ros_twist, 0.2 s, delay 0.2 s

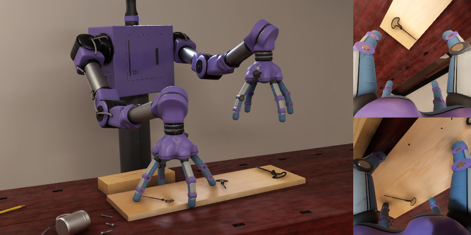R 716 -394 24, 0 0 -100, 97 -25 0, 177, tips 0 -99 180, 128 0 171, -3 98 180, -129 0 171. L 739 8 213, 0 0 -100, -36 -93 0, 195, tips 0 110 179, 110 0 179, 0 -110 179, -110 0 179. Camera 1701 -1287 490, -73 67 -18, 68 73 -3

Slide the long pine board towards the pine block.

right_twist: {linear: {x: -0.002, y: -0.001, z: 0.000}, angular: {x: 0.00, y: 0.00, z: 0.00}}
right_gripper: {position: 0.162}
right_thumb: {thumb_x: -0.005, thumb_y: 0.004, thumb_z: -0.001}
right_index: {index_x: 0.006, index_y: -0.003, index_z: -0.001}
right_middle: {middle_x: 0.000, middle_y: 0.000, middle_z: 0.000}
right_ring: {ring_x: 0.000, ring_y: 0.000, ring_z: 0.000}
left_twist: {linear: {x: 0.000, y: 0.000, z: 0.000}, angular: {x: 0.00, y: 0.00, z: 0.00}}
left_gripper: {position: 0.195}
left_thumb: {thumb_x: 0.000, thumb_y: 0.000, thumb_z: 0.000}
left_index: {index_x: 0.000, index_y: 0.000, index_z: 0.000}
left_middle: {middle_x: 0.000, middle_y: 0.000, middle_z: 0.000}
left_ring: {ring_x: 0.000, ring_y: 0.000, ring_z: 0.000}
